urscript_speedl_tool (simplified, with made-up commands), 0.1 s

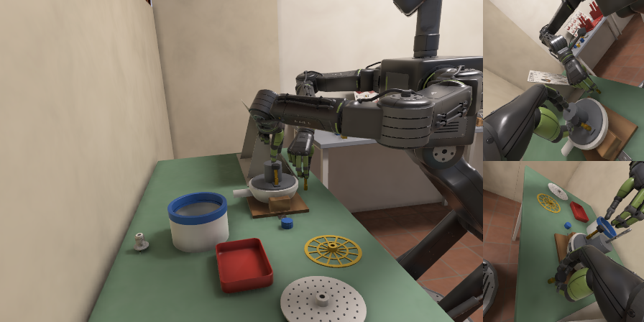R 189 395 1039, 0 100 0, -47 0 -88, 17, tips 14 30 124, 24 62 125, 6 62 125, -11 43 56, -22 42 51. L 79 278 909, -5 96 29, -25 27 -93, 32, tips 15 -23 124, 23 -70 126, 6 -71 125, -10 -40 66, -21 -39 60. Base. Camera 457, -2 31 95, 100 7 0

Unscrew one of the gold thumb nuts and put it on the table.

right: speedl(in_tool([0.003, 0.000, 0.004, 0.00, 0.00, 0.00]), a=5)
right: rq_move(250)
right: set_thumb([0.000, 0.000, 0.000])
right: set_index([0.000, 0.000, 0.000])
right: set_middle([0.000, 0.000, 0.000])
right: set_ring([0.000, 0.000, 0.000])
right: set_little([0.000, 0.000, 0.000])
left: speedl(in_tool([0.004, 0.001, 0.001, 0.00, 0.01, 0.03]), a=5)
left: rq_move(169)
left: set_thumb([0.000, 0.000, 0.000])
left: set_index([0.000, 0.000, 0.000])
left: set_middle([0.000, 0.000, 0.000])
left: set_ring([0.000, 0.000, 0.000])
left: set_little([0.000, 0.000, 0.000])
set_base([0.000, 0.000, 0.00])
